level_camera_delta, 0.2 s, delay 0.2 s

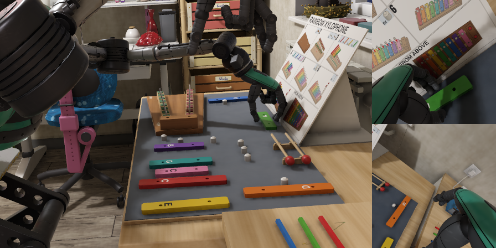R 63 112 772, 0 100 0, 100 0 5, 96, tips 15 -12 123, 24 105 124, 6 106 125, -10 40 67, -21 39 60. L 196 377 1258, 1 100 0, -100 1 -2, 36, tips 15 -21 124, 24 -72 125, 6 -72 126, -10 -40 66, -21 -39 60. Camera 403, -2 29 96, 100 5 0

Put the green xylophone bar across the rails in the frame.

Rt500500500i500500500m499500500r500500500l500500500 L501502500500500500499t500500500r500500500l500500500
